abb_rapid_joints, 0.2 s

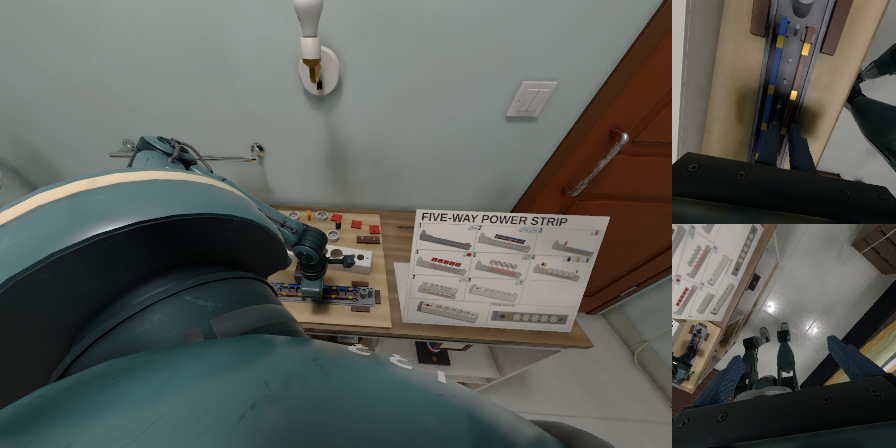R joints 134 48 -104 111 -57 98 -118, 367 -196 437, 0 0 -100, 0 -100 0, 110. L joints 45 80 -91 129 52 -62 13, 251 317 34, 0 0 -100, -72 -69 0, 14. Torso joints 450. Base. Head 47 45. Camera 85 60 601, 48 52 -70, 73 -68 0
T_ROB_R: MoveAbsJ [133.7,48.4,-104.1,111.4,-56.6,97.8,-118.3], vmax, fine, tool0;
T_ROB_R: g_MoveTo 110.0;
T_ROB_L: MoveAbsJ [45.4,80.0,-90.8,129.2,52.4,-62.1,12.7], vmax, fine, tool0;
T_ROB_L: g_MoveTo 13.7;
Set_torso [450.1];
Set_base [0.0,0.0,0.0];
Set_head [47.2,44.6];

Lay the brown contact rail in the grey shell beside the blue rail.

T_ROB_L: MoveAbsJ [45.6,80.3,-90.6,129.6,52.8,-62.4,12.6], vmax, fine, tool0;
T_ROB_L: g_MoveTo 19.7;
